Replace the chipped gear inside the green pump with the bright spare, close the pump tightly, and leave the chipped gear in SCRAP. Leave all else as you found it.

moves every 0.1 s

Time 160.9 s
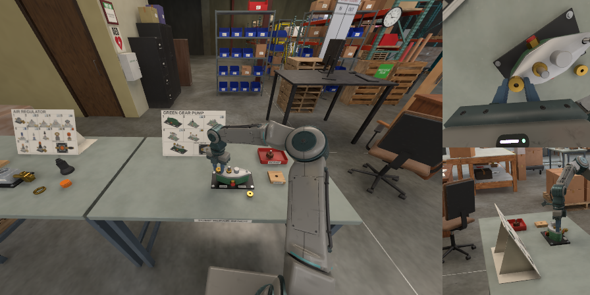C537 R495645387500600500587500451031e560563331

R501500500501546500500
R501500500501556500500
R501500500501557501500
R501500500502558501500
R501500500502558500500e486488491
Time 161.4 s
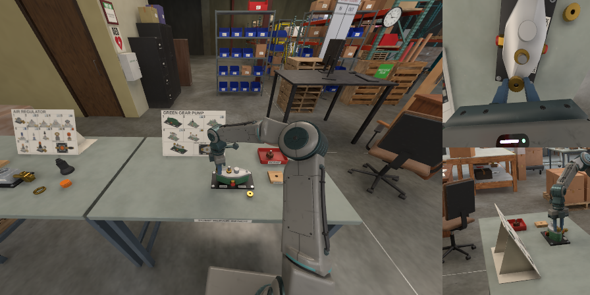C537 R495646387500600499513499401031e553556327

R501499500502557500500
R501499500502557500500
R502499499502557500500
R502499499502557500500
R502499499502557500500
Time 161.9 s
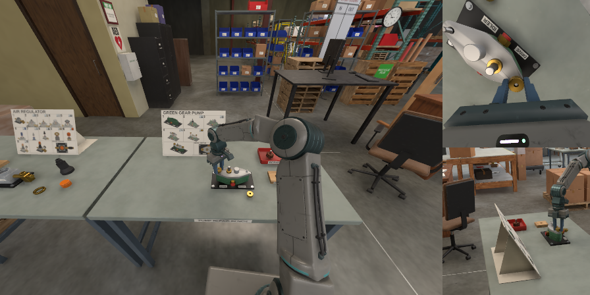C537 R495646387499600499422499438031e545551323

R502499499502558500500e486493492
R502498499502558499500
R502498499501557500500
R502498499501557500500
R502498499501557500500
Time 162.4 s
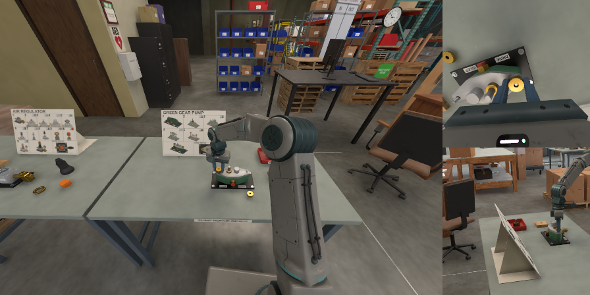C537 R495646387499600500406500535031e538548319

R502498499501557500500
R502498499501558500500
R502498499501558500500
R502498499501556500500e489497495
R500500499500481500500
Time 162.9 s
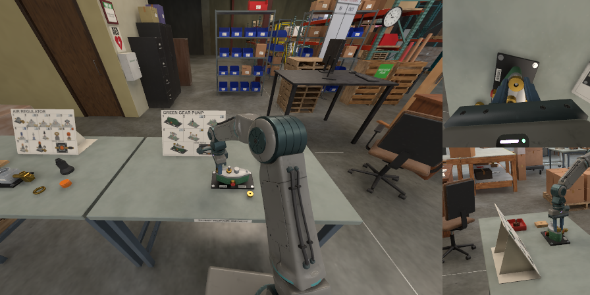C537 R495646387500600500471500596032e530546316

R500500499
hold
hold
R499500498
R500500500500500500500
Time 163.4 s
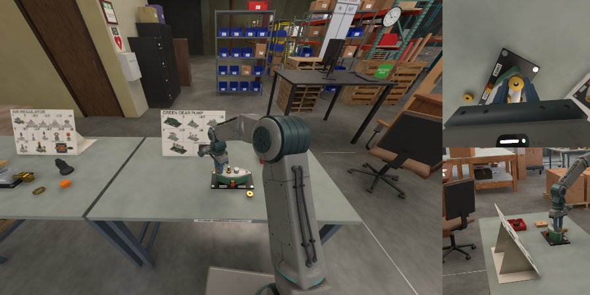C537 R495646387499600501447499585030e533546317

hold
hold
hold
R500500500
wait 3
R500500500500500500518
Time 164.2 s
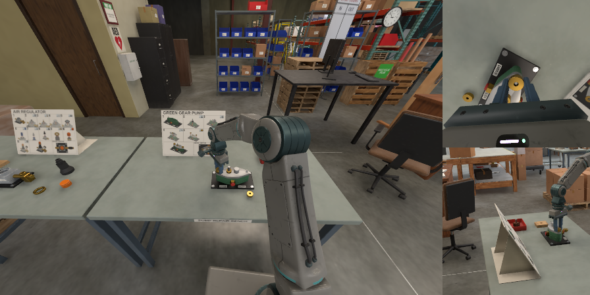C537 R495646387499600500447499585030e533547317

hold
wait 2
R500499500
R499493499
R499485498500499500500
R504479495500494500500
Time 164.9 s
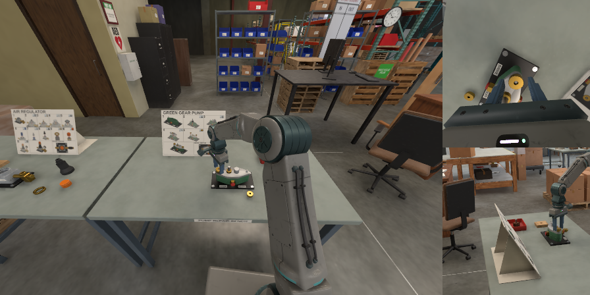C537 R495643387499600500447499585048e533546316

R511477492499489500500
R522477486499485500500
R532480479499484500500
R540487474499484499500
R542495472499484499500
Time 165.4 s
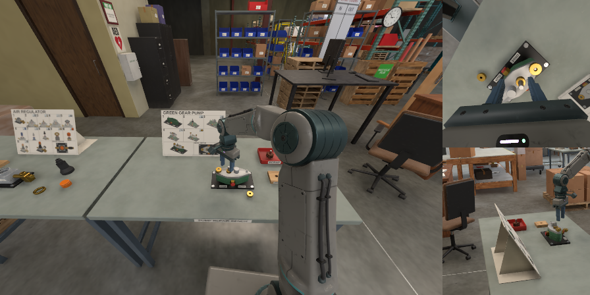C537 R508633379500600500427500569048e540537304

R542504473499485500500
R542511473499486500500
R540519474499486500500
R536525476499485499500
R528532482499485499500
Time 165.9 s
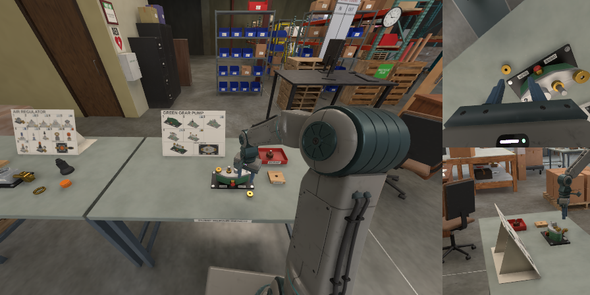C537 R529640366500600500412500547048e547532293

R519535488500487500500
R510530493500490500500
R506521496500494500500e508505510
R502511499500497500500
hold
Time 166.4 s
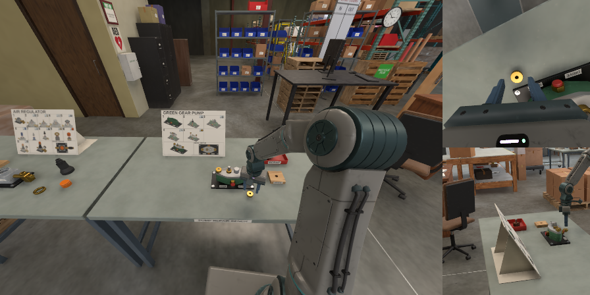C537 R535653362500600500405500532048e551535298

hold
hold
R500508501
R499515502
R499520502500501500500
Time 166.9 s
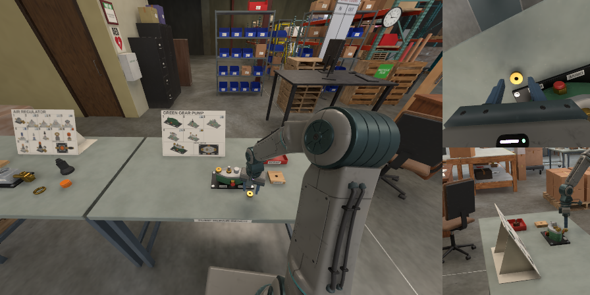C537 R535656362500600500405500532048e551536300

R500519501
R499516500
R499513500
R500507500
hold
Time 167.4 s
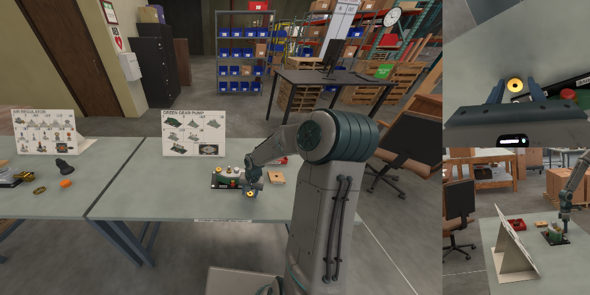C537 R534664363500600500406500533048e551539305

R500500500
R500500500500500500475
hold
hold
hold
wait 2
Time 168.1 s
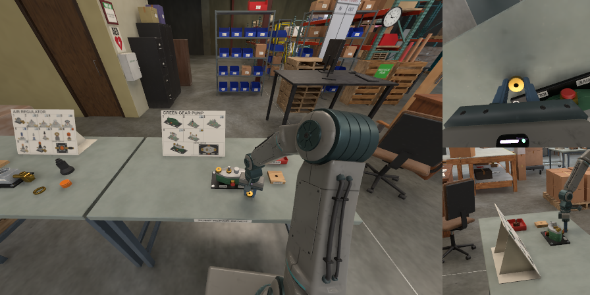C537 R534664363500600500406500533030e551539306

R500492500500499500490
R500483501500497500500
R500470504500495500500
R500462509500493499500
R498457516499490500500
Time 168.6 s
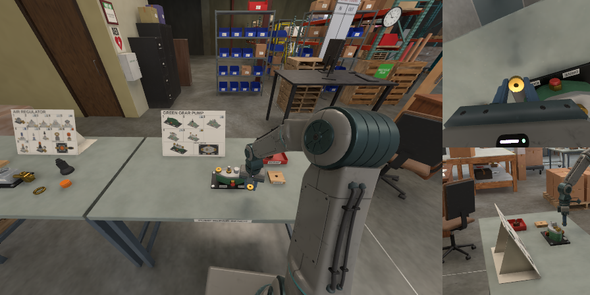C537 R534650365500600500403500525030e551535300

R498459524499488500500
R497466533500486500500
R496476538500484500500
R496490536500484500500
R497502529500485500500e508516525
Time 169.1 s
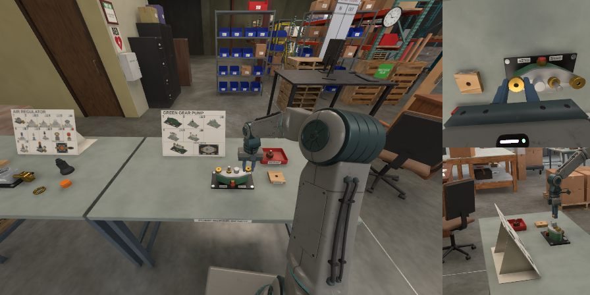C537 R532638382500600500400500498030e553538304

R499508517500489500500
R500508508500493500500
R500505502500496500500
R499502500
hold
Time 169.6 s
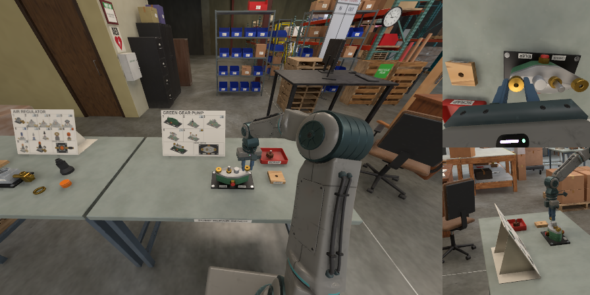C537 R532640385500600499401500488030e555542310

hold
R501501503
R502503505
hold
hold
R500499500
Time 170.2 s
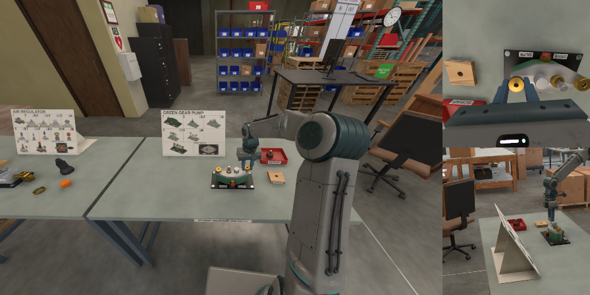C537 R532641387500600499401500488030e555543311

hold
hold
R500501500
R501503501
R501504501
R500504500
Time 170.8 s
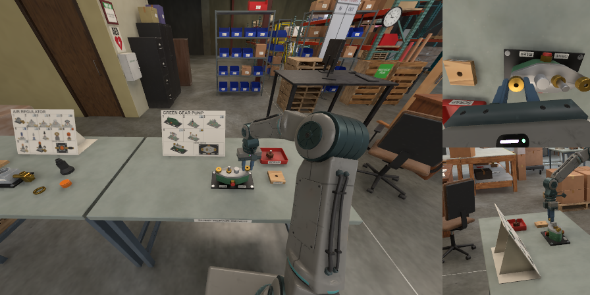C537 R532643387500600499401500488030e555543311

R500504499
R500505500
R500505500
R500504500
R500502500
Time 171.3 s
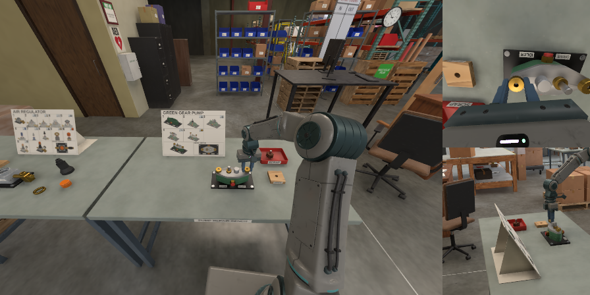C537 R532645387500600499401500488030e555544312

hold
hold
R500502500501522500500
R500502500501544500500
R500502500501554499500
R500502500501555499500
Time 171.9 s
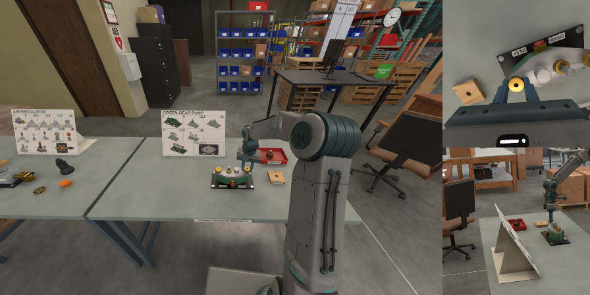C537 R532645387500600499407500537030e551543312

R500502500502555500500
R500502500501555500500
R500502500501555500500
R499502499501555500500e489499499
R499502499501555500500
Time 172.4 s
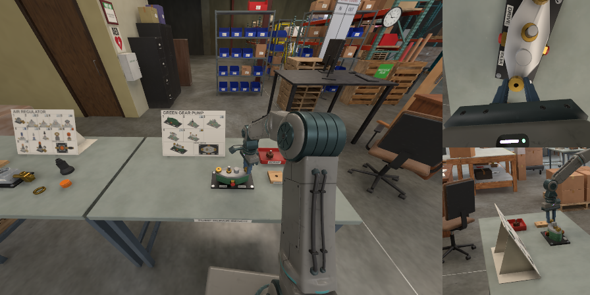C537 R533645387500600499479501598030e544542311

R499502499501552500500
R500501500501534500500
hold
hold
hold
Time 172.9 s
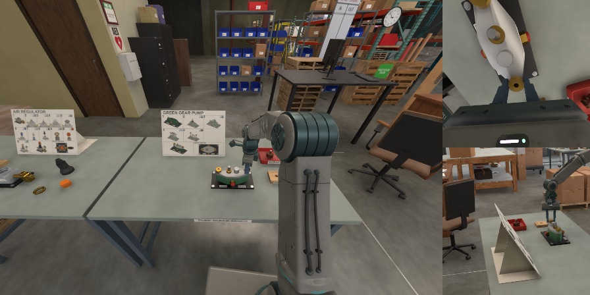C537 R532645387500600499528501596030e541542311

R499502500501499500511
R499502500501495500500
R500501500500477500500
R501499500500458500500
R501499500499448500500
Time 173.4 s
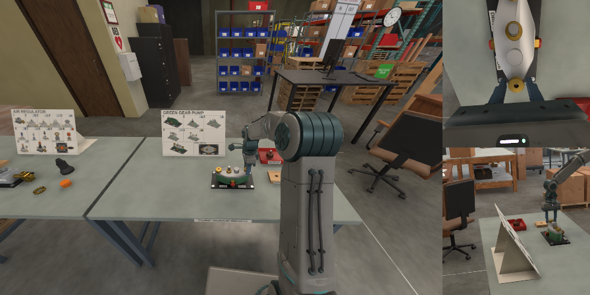C537 R532645387500600500496500600041e543542311

R500500499499446500500
R499500500499445500500
R500500500499445500500e516502502
R500500500499446500500
R500500500499446500500
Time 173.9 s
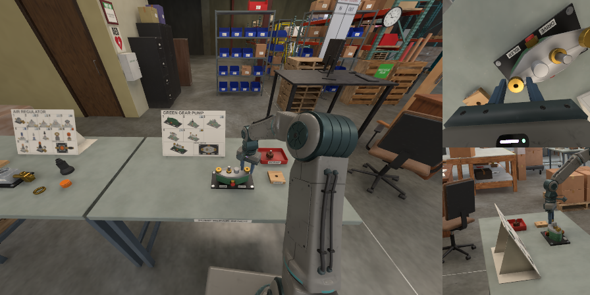C537 R532645387500600500410500544041e550543312

R500500500499445500500
R500500500499445500500
R500500500499446500500e517504502
R500500499499446499500
R500501500499446499500
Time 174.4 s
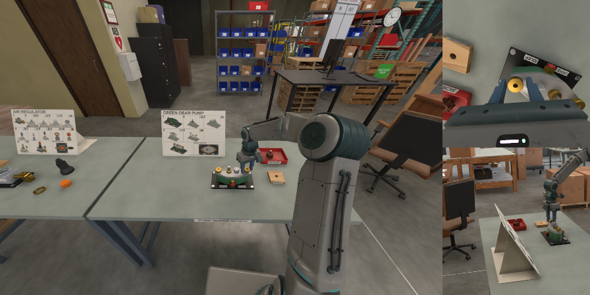C537 R532645387500600500414500448041e557544313

R499500500499445500500
R500500500498445500500
R501500500498446500500e519509504
R500500500499446500500
R500500500499446500500
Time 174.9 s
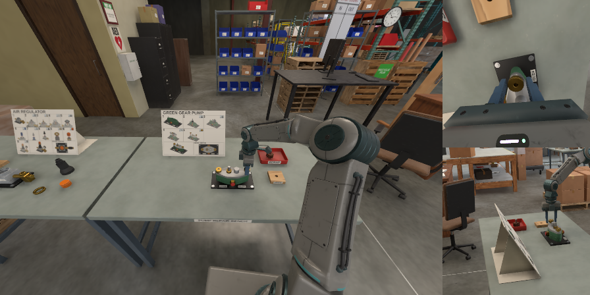C537 R532645387500600500496500400041e566548314

R499500500499446500500
R499501500499446500500e520512505
R500500500499445500500
R500500500499449499483
R500500500499467499500
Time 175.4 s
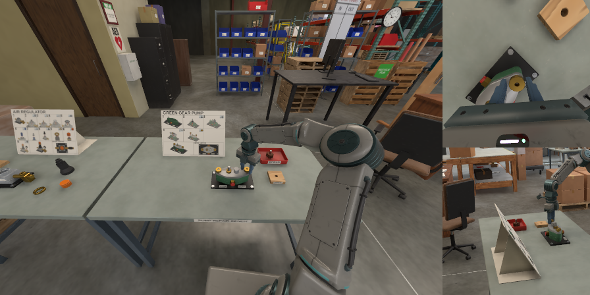C537 R532645387500600500574500433039e575554316

R500500500500489500500
R499500501501518501500
R499500500501542501500
R499500500501554500500
R499500500501556500490e483490497
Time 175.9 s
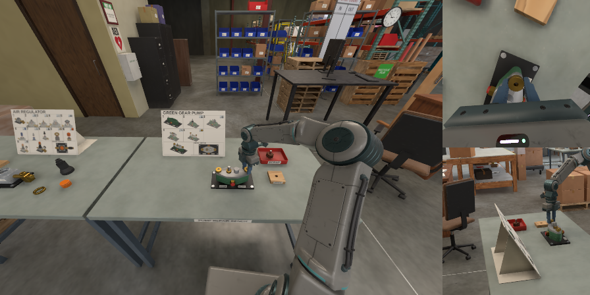C537 R532645387500600500535500406030e571551315

R500500500501555500500
R500500499502555500500
R500500499502555500500
R500499498502555500500
R500499498502555500500
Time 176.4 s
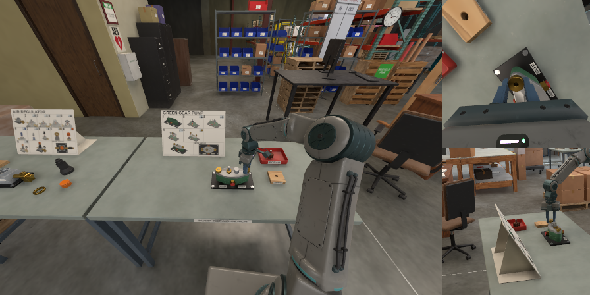C537 R532645387500600499449499414030e562546314

R500499497502555500500
R499499497501555500500
R499499497501555500500
R499499496501555499500e486495496
R499498496501555499500
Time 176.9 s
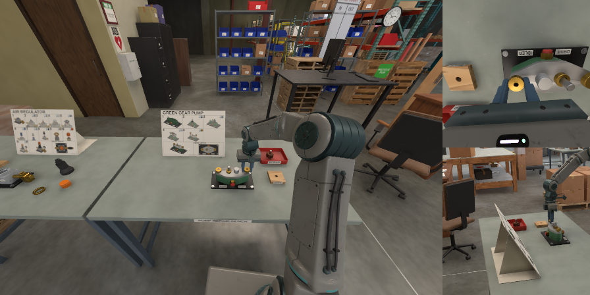C537 R532645387500600500400500507030e554543312

R498498496500555500500
R498498496501555500500
R497498496501555500500
R497498496501555500500
R497498496500555501500
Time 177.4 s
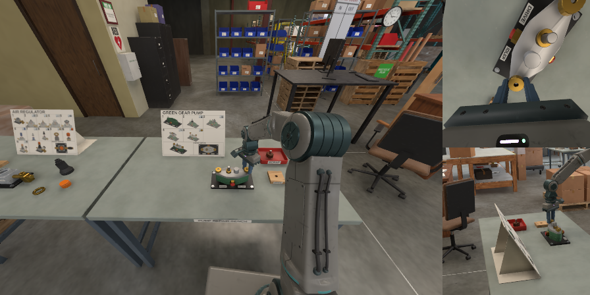C537 R533645387501600500452500588030e546542311

R497498497501555501500
R496498497501555501500
R496498497501551501500
R496498498501532501500
R496498498501512501500
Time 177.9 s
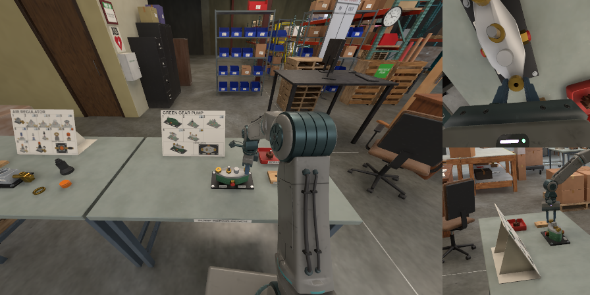C537 R533646387500600499526501596030e540542311

hold
hold
R499499499500500500500
hold
hold
hold
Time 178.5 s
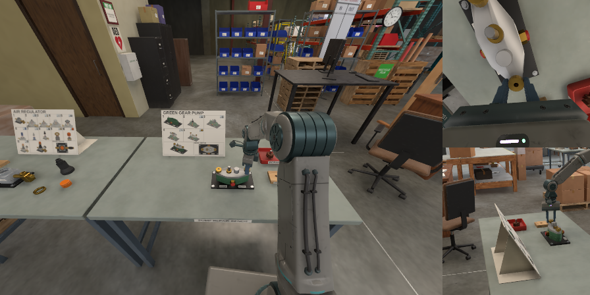C537 R533646387500600499529501596030e540542311

R500500500500500500500
hold
hold
hold
R499500500500499500511
R498499499500498500500
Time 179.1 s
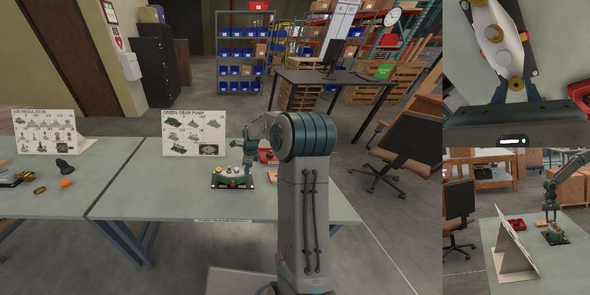C537 R533646387500600499529501596041e540542311

R497498498501493500500
R498498499500476500500
R499499500499457500500
R500500500499448500500
R501500500499446500500
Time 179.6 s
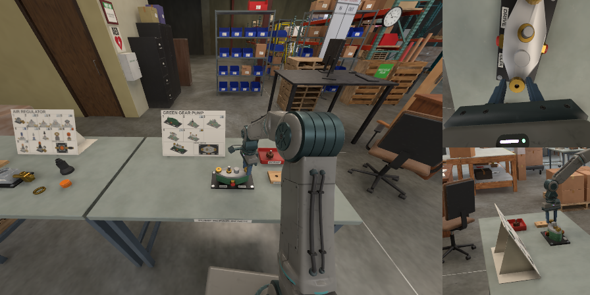C537 R532645386500600500468500595041e543541311

R501500500499445500500
R500501501499445500500
R500500500499446500500e516502502
R500500500499446500500
R501500500498446500500
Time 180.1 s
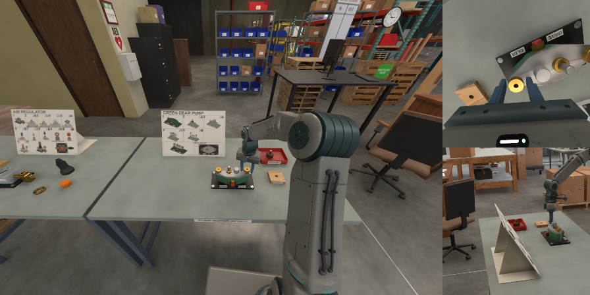C537 R532645387500600500403500525041e550542311

R500501500498445500500
R499500500499445500500
R500500500499446500500
R500500500499446500500e518506503
R500501500499446500500
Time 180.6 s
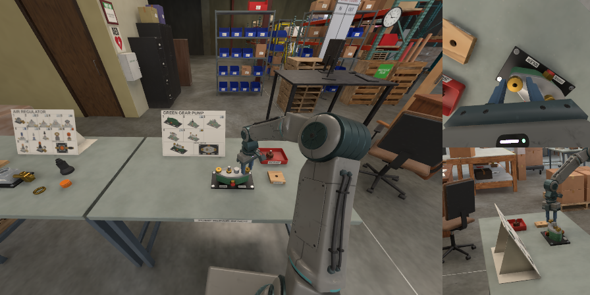C537 R532645387500600500426500433041e558544313

R501500500499445500500
R500500500499445499500
R500500500499446499500
R500501500499446500500e519510504
R500501500498446500500
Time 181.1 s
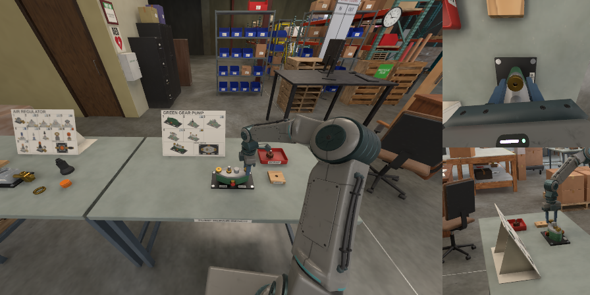C537 R532645387500600500516500401041e567548314

R500500501498446500500
R499500500499446500500
R500501500499449500483
R500500500499466500500
R499500500500489500500
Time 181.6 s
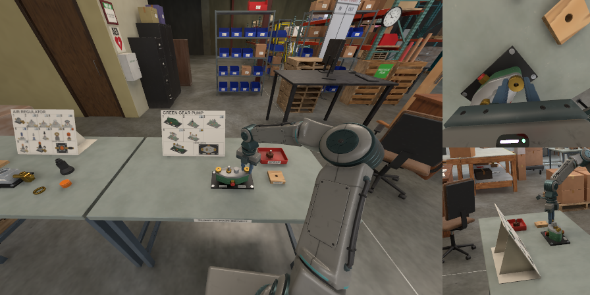C537 R532645386500600499581500442031e574553316

R499500501501519500500e496497499
R499500500501542500500
R499500500501553500500
R499499500502555500490
R500499500502555500500
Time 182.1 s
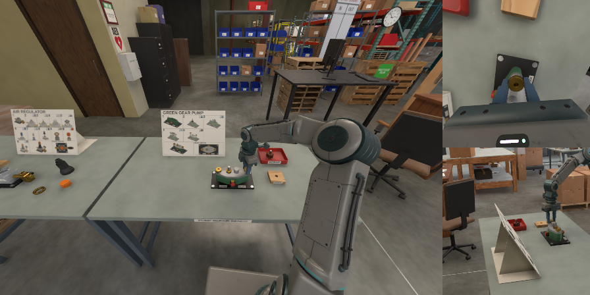C537 R532645387500600500516500401031e568549315

R500499499502555500500
R500499499502555501500
R500499498502556501500
R500499498501556500500
R500498497501555500500e486494497
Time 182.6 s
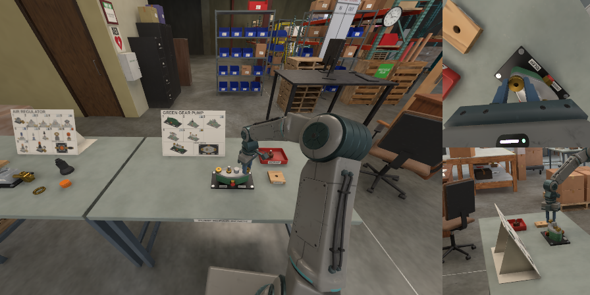C537 R532645387500600500425500434030e559545313

R500498497501555500500
R500498497501555500500
R499498497501555500500
R499498497501555500500
R498498497501555500500
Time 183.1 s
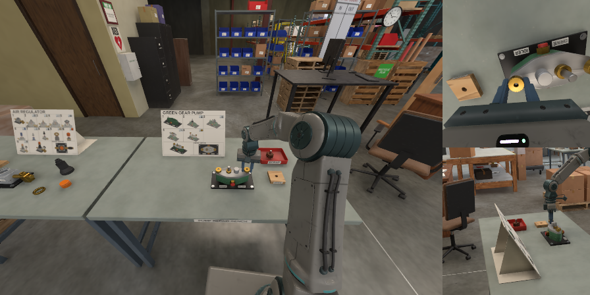C537 R532646387500600500404500527030e551543312

R498498497500555500500
R498498497500555500500
R497498497501555500500
R497498497501555500500
R497498497501554501500
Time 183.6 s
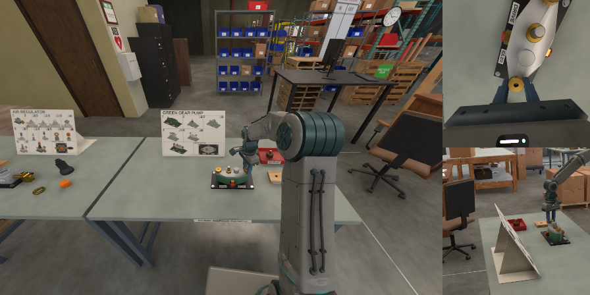C537 R533646387501600500470500595030e543542311

R497497497501554501500e490498498
R497497497501551501500
R497497498501533501500
R497497498501513500500
hold
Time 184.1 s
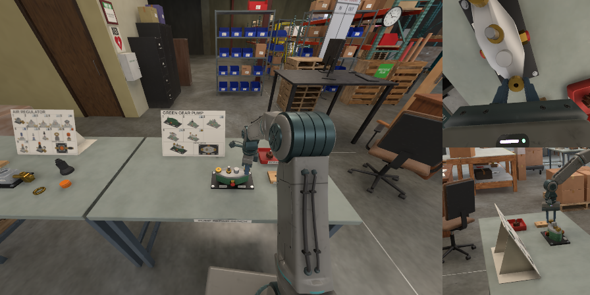C537 R532646387501600499529500596030e539542311

hold
R499499499500500500500
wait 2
R499499499
R500500500500500500500
hold
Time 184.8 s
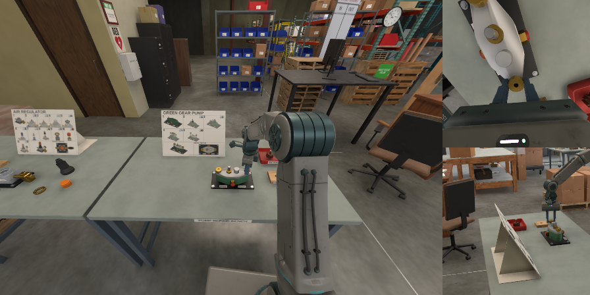C537 R533646387501600499530500595030e539542311

hold
hold
R499499499500499500511
R498499499500498500500
R497498498500493501500
R499498499500476501500
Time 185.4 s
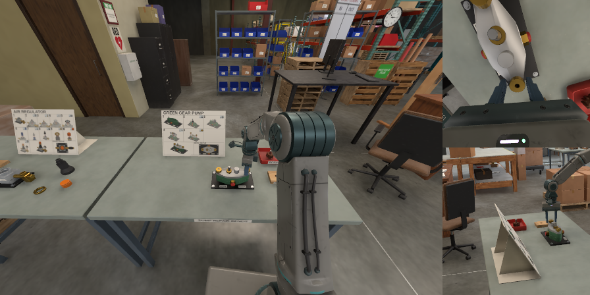C537 R532646387500600499526501597041e540542311

R500499500500457500500
R500500500499447500500
R500500500499446500500
R501500500499446500500
R500500500499445500500
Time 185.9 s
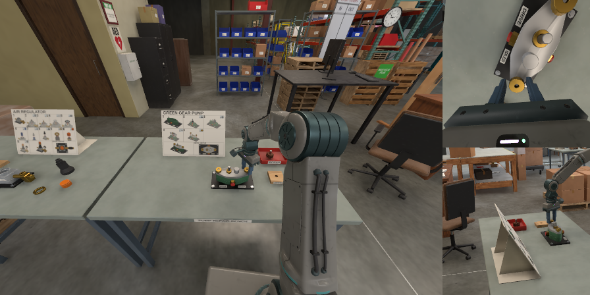C537 R532645387500600500442500581041e545542311

R500500500499445500500e516503503
R500500501499446499500
R501501500499446499500
R499501500499445500500
R500500500498445500500
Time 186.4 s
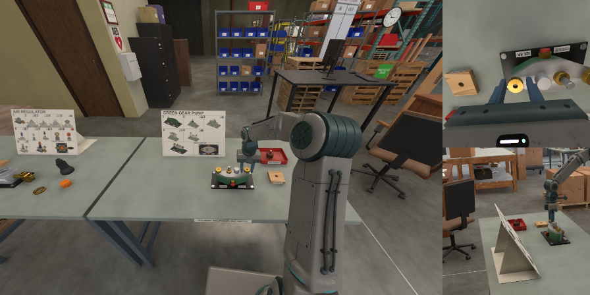C537 R532645387500600500400500495041e553543312

R501500500499446500500
R500500500499446500500e518506503
R500501500499446500500
R500500501499446500500
R500500500499445499500
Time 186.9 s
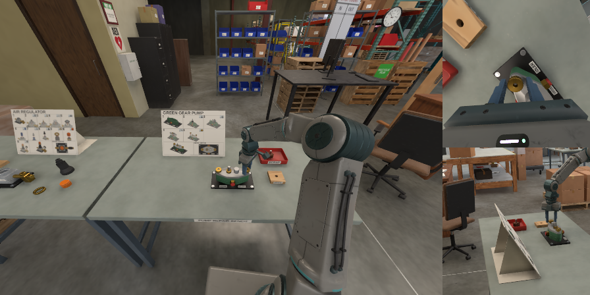C537 R532645387500600500449500414041e561546313

R500500500499445499500
R500501500498446500500e519509505
R500501500498446500500
R500500500499446500500
R499500500499446500500
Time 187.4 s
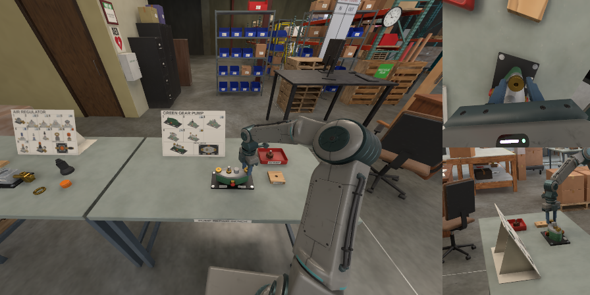C537 R532645387500600500544500410041e570550315

R500500500499449500483e519513505
R501500501499466500500
R499500501500489500500
R499500501501519500500
R499500501501542500491
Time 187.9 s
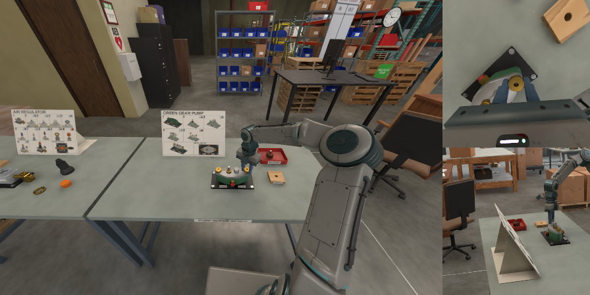C537 R532645387500600500575500434030e574553316

R499500500501554500500
R500500500502556500500
R500500500502556500500
R500500499502555500500
R500499499502555500500
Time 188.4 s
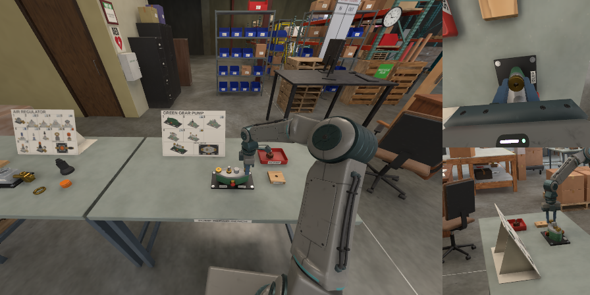C537 R532646387500600499486499401030e564547314

R500499498502555500500
R500499498502555500500e486494496
R500499498502555500500
R500499497501555500500
R500499497501555500500
